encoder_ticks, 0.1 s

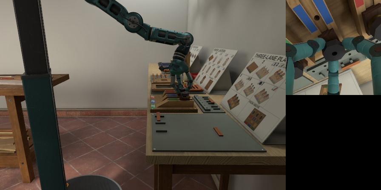R joints 24 47 32 -14 -100 -33, 546 -219 77, 24 3 -97, 96 15 24, 32, tips 0 -23 152, 21 12 152, -21 12 152. Torso joints 841. Base. Camera -26 -1055 321, 38 89 -26, 92 -39 -1
2325,2584,2409,1884,906,1670,32,0,-23,152,21,12,152,-21,12,152,841,0,0,2048

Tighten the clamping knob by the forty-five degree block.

2333,2608,2361,2016,883,1973,17,0,-12,148,8,4,146,-8,5,145,841,0,0,2048
